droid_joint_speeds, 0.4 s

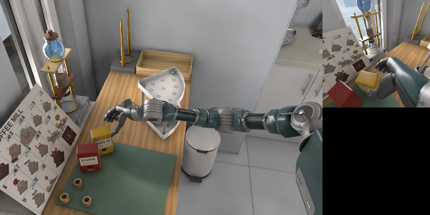R joints 39 35 -22 83 12 -66 95, 728 -325 154, 61 30 -74, 43 -90 -1, 72, tips 15 3 125, 21 90 125, 4 90 125, -12 91 122, -27 92 108. Torso joints 756. Base. Camera 527 436 993, 0 -73 -69, -100 -5 5

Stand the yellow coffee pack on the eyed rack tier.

[0.09, -0.21, -0.07, -0.44, -0.19, 0.26, 0.05, 0.25, 0.000, 0.000, 0.000, 0.000, 0.000, 0.000, 0.000, 0.000, 0.000, 0.000, 0.000, 0.000, 0.000, 0.000, 0.000, 0.000, 0.000, 0.000, 0.000]
